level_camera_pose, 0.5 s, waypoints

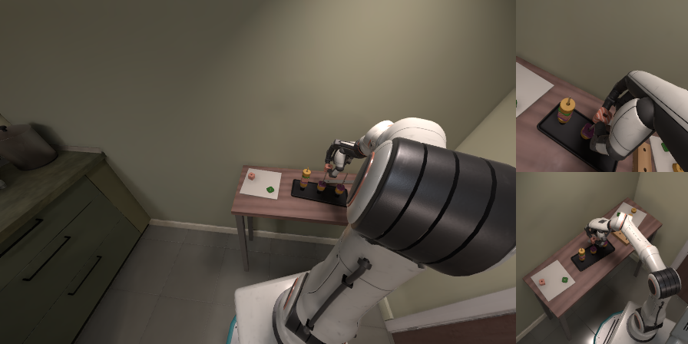R 311 519 564, -18 98 1, 12 1 99, 13, tips 24 43 154, 25 91 156, 9 64 89, -14 60 80, -31 59 73. Base. Camera 683, 0 68 73, 100 0 0
R578630391482598501512501599013t500500500i500500500m500500500r500500500l500500500 B500500500

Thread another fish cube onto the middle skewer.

R578637391482598501512501599000t501504499i501496499l501499501
